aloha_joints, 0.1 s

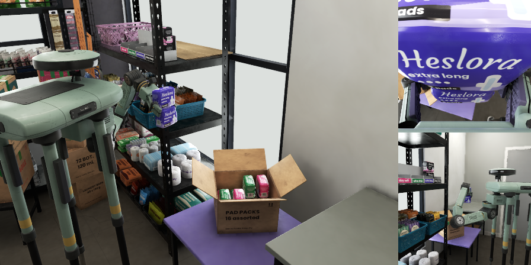R joints -31 81 29 136 59 75 -12, 401 -255 1147, -19 -87 -46, -98 22 0, 86. Torso joints 595. Base. Camera -774 -1049 1641, 81 43 -40, 46 -89 -2
[-0.545, 1.410, 0.510, 2.372, 1.035, 1.306, -0.214, 0.72, 0.595, 0.000, 0.000, 0.000]

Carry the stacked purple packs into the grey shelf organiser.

[-0.544, 1.411, 0.510, 2.372, 1.036, 1.306, -0.215, 0.71, 0.595, 0.010, 0.026, 0.000]
